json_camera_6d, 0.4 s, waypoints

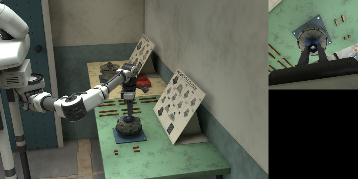R -21 114 1602, 1 92 38, -11 38 -92, 25. Base. Camera 848, -1 -93 -38
{"arm": {"position": [-0.021, 0.114, 1.602], "rotation": [0.994, 0.030, -0.107, -0.111, 0.379, -0.919], "gripper": 0.025}, "base": [0.000, 0.000, 0.000]}

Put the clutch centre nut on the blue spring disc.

{"arm": {"position": [-0.028, 0.122, 1.611], "rotation": [0.999, -0.031, 0.041, 0.049, 0.380, -0.924], "gripper": 0.012}, "base": [0.000, 0.000, 0.000]}
